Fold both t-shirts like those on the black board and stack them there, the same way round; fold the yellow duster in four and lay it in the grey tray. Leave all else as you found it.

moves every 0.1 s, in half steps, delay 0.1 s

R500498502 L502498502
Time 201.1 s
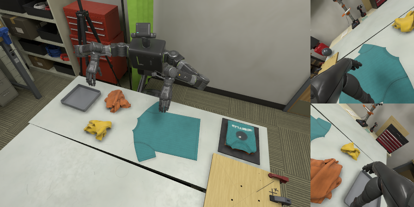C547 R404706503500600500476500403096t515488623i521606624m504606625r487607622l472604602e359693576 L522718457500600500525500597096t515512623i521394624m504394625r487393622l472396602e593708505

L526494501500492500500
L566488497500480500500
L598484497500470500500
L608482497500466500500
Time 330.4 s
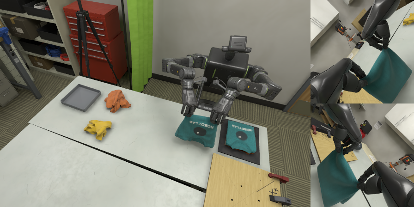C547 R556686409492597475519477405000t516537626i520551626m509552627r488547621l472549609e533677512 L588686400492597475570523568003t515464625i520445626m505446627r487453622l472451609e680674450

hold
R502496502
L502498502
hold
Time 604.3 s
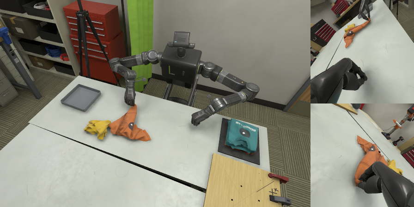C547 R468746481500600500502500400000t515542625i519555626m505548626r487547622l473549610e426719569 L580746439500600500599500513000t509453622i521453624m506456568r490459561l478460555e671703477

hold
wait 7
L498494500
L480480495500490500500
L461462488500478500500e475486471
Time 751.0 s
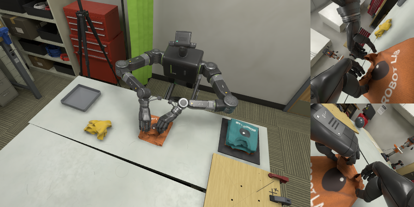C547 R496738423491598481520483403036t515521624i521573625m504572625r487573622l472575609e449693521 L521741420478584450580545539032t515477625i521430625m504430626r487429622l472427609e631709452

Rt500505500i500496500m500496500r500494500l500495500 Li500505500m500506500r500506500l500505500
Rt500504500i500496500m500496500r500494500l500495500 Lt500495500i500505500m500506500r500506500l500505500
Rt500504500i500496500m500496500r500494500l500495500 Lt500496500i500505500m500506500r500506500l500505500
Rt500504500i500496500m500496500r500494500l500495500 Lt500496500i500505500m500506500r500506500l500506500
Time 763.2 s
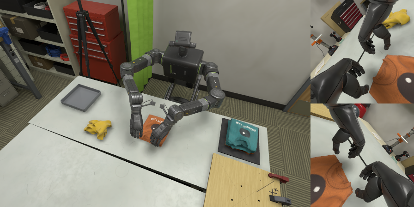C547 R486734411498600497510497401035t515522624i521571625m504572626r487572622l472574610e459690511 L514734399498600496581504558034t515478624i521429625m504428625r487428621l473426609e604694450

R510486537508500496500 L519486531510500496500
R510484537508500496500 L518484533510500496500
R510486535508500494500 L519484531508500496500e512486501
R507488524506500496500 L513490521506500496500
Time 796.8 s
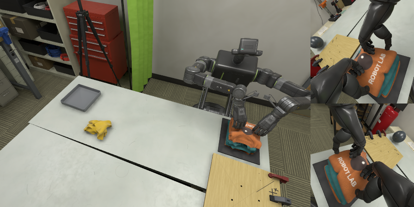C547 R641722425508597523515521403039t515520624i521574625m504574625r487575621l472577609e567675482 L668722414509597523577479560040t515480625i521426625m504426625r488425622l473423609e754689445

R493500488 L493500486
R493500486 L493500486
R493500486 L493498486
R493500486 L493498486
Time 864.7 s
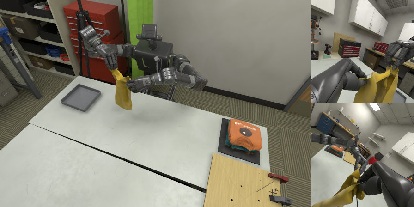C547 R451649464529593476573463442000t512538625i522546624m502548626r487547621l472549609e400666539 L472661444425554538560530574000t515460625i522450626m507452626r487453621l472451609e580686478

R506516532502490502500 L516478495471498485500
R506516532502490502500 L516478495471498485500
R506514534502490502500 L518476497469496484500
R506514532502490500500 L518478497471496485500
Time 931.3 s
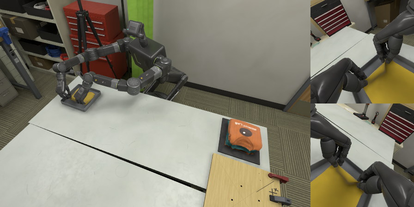C547 R347741491523597502485505401000t516539625i523553626m502550626r487547621l472549609e377703581 L372740482484597517559495581000t516464625i521449626m505449626r488453622l473451609e473702482

R498504490496500502500 L499506486
R498504490 L501506488496500502500
R498506490496500502500 L501506488
L502504492498500500500
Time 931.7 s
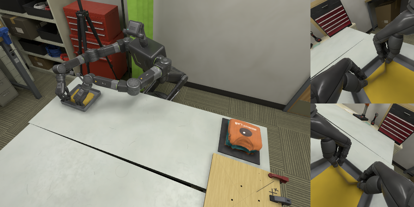C547 R346743489522597500486503401000t516539625i523553626m502550626r487547621l472549609e379703578 L371742479484597515559497581000t516464625i521449626m505449626r488453622l473451609e473703483

L502500496498500500500
L504496498
hold
hold
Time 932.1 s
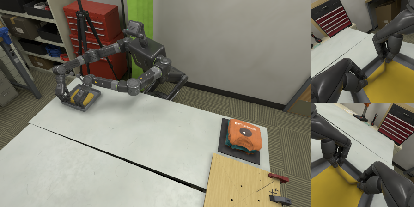C547 R346743488522598498486502401000t516539625i523553626m502550626r487547621l472549609e380703577 L370743478484598514559498581000t516464625i521449626m505449626r488453622l473451609e472703483

hold
R502494500t503533484i497480491m503491495 L504494498t503468485i498519491m500509495r500499500l499499501
R502492498498500502500t501520491i498491496m502500498r500507501l499506501 L502492496498500502500t501480491i499509496m499501497r499492501l498493501
R502490498496500502500t500498498i499507500m501512500r499516501l499516501 L502490494496500502500t500500498i500490501m499491499r499480502l498484501
R500492498496500502500t499485500i500514500m500516500r500518501l500518500 L502490494496500502500t499512500i499484500m500485500r500480500l500483500
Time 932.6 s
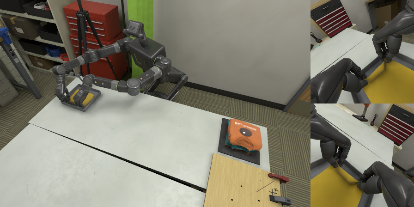C547 R346743487522598498486501401000t516540625i521554627m504552626r487551622l472552610e380703577 L370743478483598513559499581000t516463624i521448626m504447625r487449622l471447610e472703483

R500492498496502502500t499482500i499515500m500515500r501512500l501517499 L502490494496500502500t499515500i500483499m500487499r501486500l501485499
R504490496496500502500i500512499m500510500r501509499l501509499 L500492496496500502500t499513501m500489500r500493499l502492499
R504490498496500502500t500495500i500504499m500504500 L500492496496500502500t500505500i500495499r500497499l501495500
R502492498496500502500 L500492498496500502500t500501500i500499500
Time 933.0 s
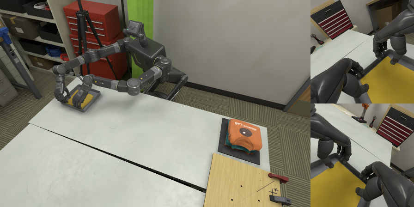C547 R345742486521598495485498401031t515524624i521570626m504569625r488568621l472571609e379703577 L370742476482598510559502581030t515476624i521430625m504432625r487431622l472430609e473703482

R502492498496500502500r500501500 L500492496496500502500t500499500i500501500l500499500
R504492498496500502500 L502492496496500502500
hold
R504496500 L502496500
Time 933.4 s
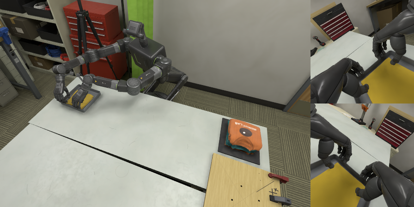C547 R345741485519598492485495401031t515524625i521570626m504570625r488570621l472572609e379703578 L369741476481598508559505581030t515476624i521431625m504430625r487430621l472428609e473702482

L502498500
hold
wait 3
R506496502 L506496500
hold
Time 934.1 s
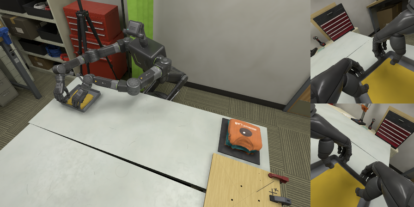C547 R345741485520598492485495401031t515524625i521570626m504570625r488570621l472572609e379704578 L369741475481598508559505581030t515476624i521431625m504430625r487430621l472428609e473702482

R506496504
hold
hold
hold
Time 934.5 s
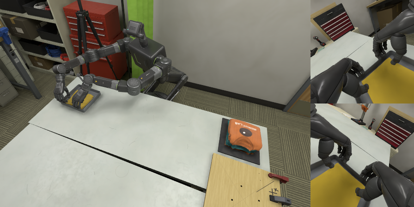C547 R345740486519598492485495401031t515524625i521570626m504570625r488570621l472572609e379704579 L370740475481598508559505581030t515476624i521431625m504430625r487430621l472428609e473702482

R506486502498500502500t500495500i500505500m500505500r500505500l500506500 L502486502498500502500t500506500i500494500m500494500r500494500l500494500
R506474502496500502500t500490500i500511500m500511500r500511500l501509500 L504476502496500502500t500512500i500488500m500489500r500488500l501491500
R506466504494500502500t500485500i500515500m500515500r500516500l500516500 L504466502496500502500t500517500i500484500m500484500r500487501l500484500
R504466504494500502500t500485500i500515500m500515500r500514500l500514499 L504466502496500502500t500515500i500486500m500486500r500486500l500488500e498480502
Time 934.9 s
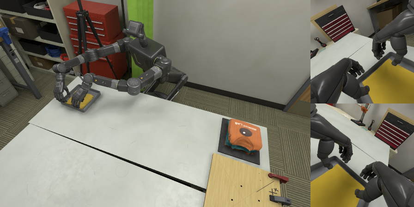C547 R345738485519598491485493401045t515517625i521577626m504577626r488577621l473579609e378703580 L370738475480598506559507581046t515483624i521422625m504422625r487422621l473421609e473701482

R504468504496500502500r500510500 L504466504496500502500
R504466506496500504500 L506468504494500502500l500497499
R499458518496502506500l500502500e487484523 L518458509494498500500r500498500
R491446530496506508500e480478537 L529448513492494498500
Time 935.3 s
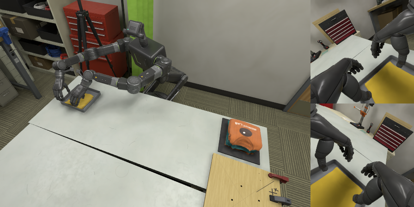C547 R346732486517598488485490402069t515505625i521589626m504589626r487590621l472591608e377702582 L370732476479598503558510581069t515495624i521411625m504411625r487411621l472410609e474697482

R486438539496506508500 L537440518492494496500
R488442541498506508500 L537442518490494496500
R486442539498506510500 L537440518492494496500
R486442537498508510500 L537442518492492496500
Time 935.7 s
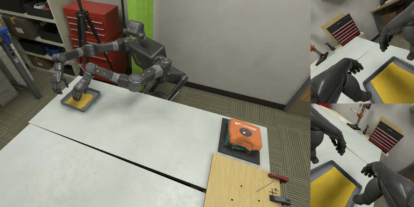C547 R342721493511598485482487403070t515504625i521589626m504589626r487590621l472592608e373698591 L377721479481598496555514582070t515496624i521411625m504411625r487410622l473410609e476692480

R486440537498508510500 L539442518492492496500e506460502
R486440539498508510500 L539442518490492494500
R486440539498506510500 L537440518490494494500
R488446535498506508500 L535446516492494494500
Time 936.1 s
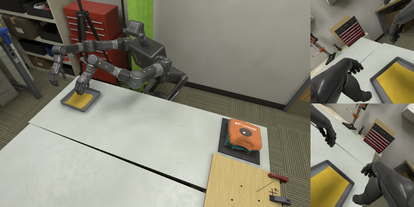C547 R339710501503598482478483404070t515504625i521589626m504589626r487590621l472592608e370694599 L384710482485598489551517584070t515496624i521411625m504411625r487410622l473410609e478684480

R493464522 L523464511
R500482510
R502496500500500500500 L504496500500500500500
hold
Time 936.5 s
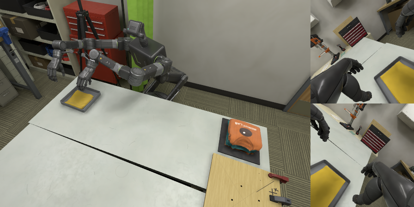C547 R337704505500598482476482405070t515504625i521589626m504589626r487590621l472592608e369691603 L388704484487598487550518585070t515496624i521411625m504411625r487410622l473410609e478680481

R504498500
hold
hold
R530492505500504502500t500494500i500506500m500506500r500506500l500505498 L528494493498502502500t500505500i500494500m500495500r500495500l500494498
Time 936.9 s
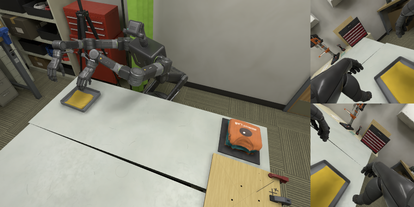C547 R337704505500598481476482405070t515504625i521589626m504589626r487590621l472592608e369691603 L388704484487598486550518585070t515496624i521411625m504411625r487410622l473410609e478680481

R558488509498508504500t500488500i500512500m500512500r500510500l500509496e492496534 L555488489496506502500t500511500i500489500m500489500r500490500l500493497
R578484512498508506500t500486499m500514500r500513500l500509496 L573484484496508502500t500513499i500489500m500486500r500486500l500489495e560498459
R578482512498508506500r500509500l500507496 L575484486496508502500t500510499l499490495e562496463
R576484512498508506500i500503499 L573486486496508500500i500496499e566498465
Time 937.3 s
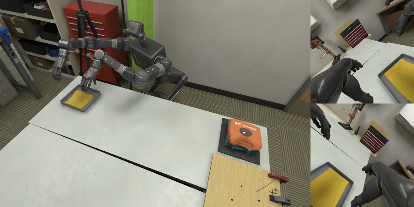C547 R347702506497598480472480406095t515491624i521601626m504602626r487602622l472601604e368690608 L397702481485598484553521582094t515507624i521399625m504398625r487398622l473403606e485680475

R574486512498510506500l500502499 L571488485498508500500e564500469
R574486512498510504500 L569486485498508500500e563504471
R576486512498510504500 L571486485496508502500i500499500e565506473
R576486512498508504500 L571484485496508502500e567504477
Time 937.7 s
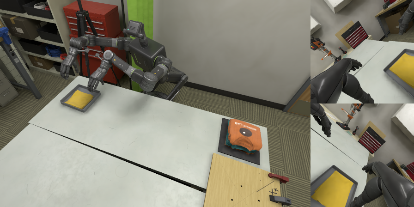C547 R361700508492597479467477409096t515489624i521604625m504604626r487604622l472602603e368689613 L411700478484597483557523579096t515511623i521397625m504396625r487395622l472400604e499679469

R576484512500508506500 L573484486496508500500
R576484512500510506500 L573484486496508500500
R576486510498510506500 L571488485496506500500
R574486510498508504500 L569488485496506502500
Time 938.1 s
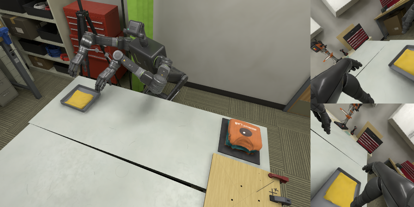C547 R375697510486597478462475411096t515489624i521604625m504604626r487604622l472603603e369685613 L425697475482596481561527575096t515511623i521396625m504396625r487395622l472400604e513680464

R574486512498508504500 L569486485496508502500
R575484514498508504500 L571484487496508500500
R575484514498510506500 L571484487496508500500
R574486512500510506500 L569486487496508502500
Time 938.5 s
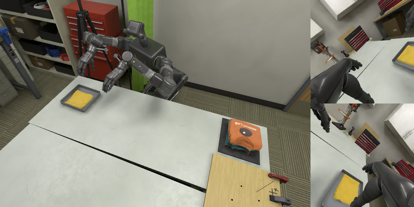C547 R390695512482596477457472414096t515489624i521604625m504604626r487604622l472603603e370682609 L438695472480596479564529571096t515511623i521396625m504396625r487395622l472400604e527682462

R568486511500508506500 L565488487498508502500
R546492508 L542492492
R518494505500502500500 L518494499
Le502494502
